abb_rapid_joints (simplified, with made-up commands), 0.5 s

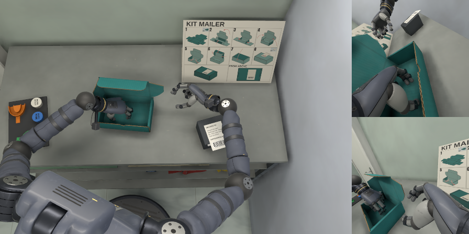R joints 52 35 -57 63 128 -54 -24, 606 -102 134, -33 75 -57, 85 50 17, 45, tips 15 17 125, 24 77 125, 7 76 125, -10 40 66, -21 39 59. L joints 28 34 -40 96 60 -64 -28, 508 126 17, 1 0 -100, -47 88 0, 45, tips 15 -15 124, 24 -74 124, 6 -75 125, -10 -41 62, -22 -40 56. Torso joints 775. Base. Camera 80 -228 1314, 35 9 -93, 26 -96 1
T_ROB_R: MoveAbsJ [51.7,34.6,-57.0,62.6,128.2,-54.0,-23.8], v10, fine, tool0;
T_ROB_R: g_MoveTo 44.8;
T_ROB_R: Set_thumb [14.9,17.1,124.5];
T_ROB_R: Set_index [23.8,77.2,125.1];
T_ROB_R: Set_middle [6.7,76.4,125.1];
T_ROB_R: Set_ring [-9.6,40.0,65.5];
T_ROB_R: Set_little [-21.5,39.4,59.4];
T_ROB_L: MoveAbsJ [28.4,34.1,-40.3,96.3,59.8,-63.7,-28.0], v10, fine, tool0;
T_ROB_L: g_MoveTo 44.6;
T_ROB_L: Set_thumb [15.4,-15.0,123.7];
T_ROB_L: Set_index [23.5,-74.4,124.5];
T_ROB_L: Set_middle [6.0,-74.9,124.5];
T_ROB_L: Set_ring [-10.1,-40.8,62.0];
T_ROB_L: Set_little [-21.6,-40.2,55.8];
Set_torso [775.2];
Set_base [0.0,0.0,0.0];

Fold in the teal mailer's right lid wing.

T_ROB_R: MoveAbsJ [46.0,29.3,-55.3,62.2,129.6,-41.9,-15.4], v150, fine, tool0;
T_ROB_R: g_MoveTo 45.0;
T_ROB_R: Set_thumb [14.7,17.1,124.5];
T_ROB_R: Set_index [23.8,77.7,125.6];
T_ROB_R: Set_middle [6.5,77.2,125.3];
T_ROB_R: Set_little [-21.3,39.4,59.5];
T_ROB_L: MoveAbsJ [27.3,33.7,-40.5,94.5,60.1,-61.9,-29.8], v20, fine, tool0;
T_ROB_L: g_MoveTo 29.6;
T_ROB_L: Set_thumb [15.4,-20.7,123.9];
T_ROB_L: Set_index [23.5,-73.9,125.5];
T_ROB_L: Set_middle [6.0,-75.1,124.6];
T_ROB_L: Set_ring [-10.1,-41.3,60.4];
T_ROB_L: Set_little [-21.1,-40.2,54.2];
Set_torso [774.2];
